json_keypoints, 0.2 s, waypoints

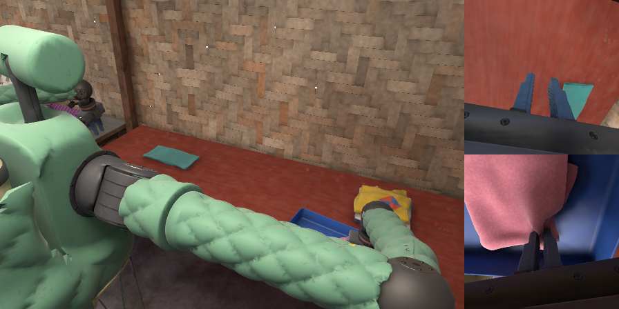R 499 -705 816, -1 7 -100, 12 -99 -7, 8. L 605 486 971, 21 -1 -98, 98 0 21, 22. Base. Camera -353 -722 1644, 77 42 -49, 48 -88 0
{"right": {"points": [500.4, -713.0, 935.5, 497.7, -691.2, 816.7, 501.1, -718.6, 814.9]}, "left": {"points": [579.5, 486.5, 1088.0, 625.2, 485.6, 975.1, 584.1, 485.7, 966.3]}, "base": [0.0, 0.0, 0.000]}

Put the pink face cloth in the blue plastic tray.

{"right": {"points": [499.5, -705.2, 944.1, 498.7, -689.7, 824.4, 500.5, -714.5, 823.8]}, "left": {"points": [579.2, 487.1, 1088.0, 624.9, 485.9, 975.1, 583.8, 486.0, 966.3]}, "base": [0.0, 0.5, 0.000]}
